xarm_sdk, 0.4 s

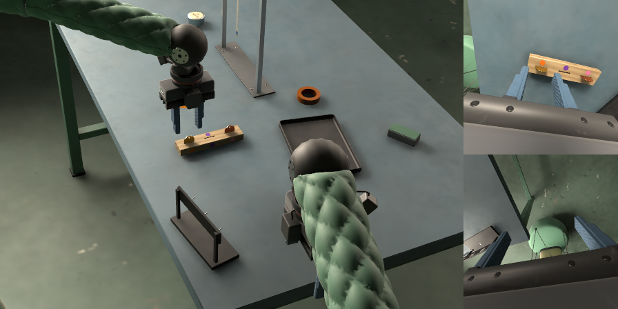R 636 -44 193, 0 0 -100, 0 -100 0, 110. L 594 508 68, 0 0 -100, 100 9 0, 41. Camera 230 -788 1152, 26 71 -66, 95 -32 2
right.set_servo_cartesian([635.7, -44.2, 193.4, 179.9, 0.1, 0.0])
right.set_gripper_position(850)
left.set_servo_cartesian([593.9, 508.0, 68.0, -179.9, 0.2, 95.2])
left.set_gripper_position(317)

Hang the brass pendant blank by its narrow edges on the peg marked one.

left.set_servo_cartesian([597.2, 510.7, 39.8, -179.9, 0.2, 95.2])
